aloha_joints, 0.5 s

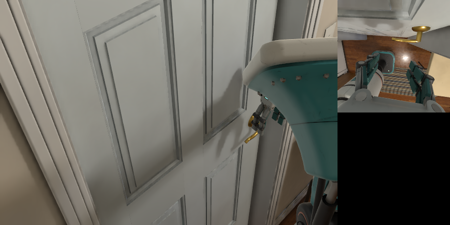R joints 40 10 130 5 92 -31, 399 -272 1056, 3 9 -100, -16 -98 -10, 85. Torso joints 138. Camera -87 576 1996, 56 -47 -68, -69 -72 -7
[0.703, 0.172, 2.273, 0.096, 1.607, -0.535, 0.71, 0.138]

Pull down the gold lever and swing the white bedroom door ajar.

[0.834, 0.247, 2.338, 0.265, 1.680, -0.330, 0.48, 0.138]
